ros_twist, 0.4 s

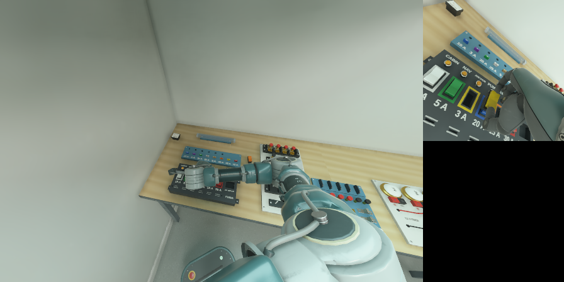R 462 -129 81, 1 -1 -100, 81 -59 2, 18, tips 17 24 107, 17 68 108, 7 45 63, -10 43 56, -22 41 51. Base. Camera 125 -36 751, 60 -27 -75, -41 -91 0

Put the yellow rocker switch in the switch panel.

twist: {linear: {x: 0.037, y: 0.049, z: -0.034}, angular: {x: 0.00, y: 0.00, z: 0.02}}
gripper: {position: 0.003}
thumb: {thumb_x: 0.000, thumb_y: 0.000, thumb_z: 0.000}
index: {index_x: 0.000, index_y: 0.000, index_z: 0.000}
middle: {middle_x: 0.000, middle_y: 0.000, middle_z: 0.000}
ring: {ring_x: 0.000, ring_y: 0.000, ring_z: 0.000}
little: {little_x: 0.000, little_y: 0.000, little_z: 0.000}
cmd_vel: {linear: {x: 0.000, y: 0.000}, angular: {z: 0.000}}
